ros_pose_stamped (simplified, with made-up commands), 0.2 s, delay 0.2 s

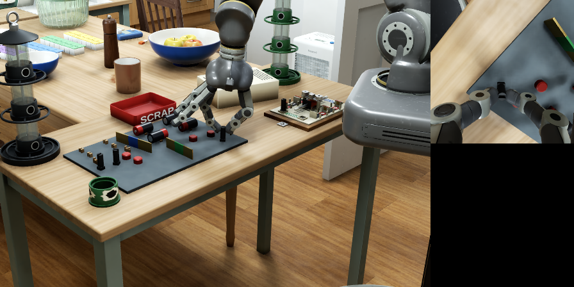R 478 -19 812, 9 3 -100, 95 29 10, 7, tips 0 -17 175, 30 116 165, 0 14 177, -30 119 162. Base. Camera -20 1280 1403, 34 -84 -42, -93 -37 1
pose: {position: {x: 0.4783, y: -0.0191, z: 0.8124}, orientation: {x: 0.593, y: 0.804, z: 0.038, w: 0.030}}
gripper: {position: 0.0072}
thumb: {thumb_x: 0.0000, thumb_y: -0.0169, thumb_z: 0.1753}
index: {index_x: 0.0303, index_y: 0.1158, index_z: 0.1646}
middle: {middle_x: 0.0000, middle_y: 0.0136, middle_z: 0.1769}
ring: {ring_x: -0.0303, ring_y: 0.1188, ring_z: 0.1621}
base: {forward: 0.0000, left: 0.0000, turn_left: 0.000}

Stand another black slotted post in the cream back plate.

pose: {position: {x: 0.4599, y: -0.0602, z: 0.8606}, orientation: {x: 0.622, y: 0.781, z: 0.041, w: 0.045}}
gripper: {position: 0.0000}
thumb: {thumb_x: 0.0000, thumb_y: -0.0015, thumb_z: 0.1686}
index: {index_x: 0.0303, index_y: 0.1098, index_z: 0.1686}
middle: {middle_x: 0.0000, middle_y: -0.0092, middle_z: 0.1663}
ring: {ring_x: -0.0303, ring_y: 0.1057, ring_z: 0.1708}
